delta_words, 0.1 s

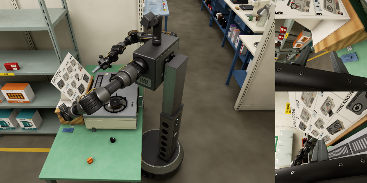R -393 933 1348, -76 34 -55, 2 86 50, 0. L -575 1042 1024, -43 55 71, 46 81 -35, 56. Base. Camera 2120, -2 65 76, 100 4 0

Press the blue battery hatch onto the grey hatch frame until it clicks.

R right 1 tipaway 0 L left 26 down 41 near 10 tipnear 1 ccw 4 tipright 16 B500500500
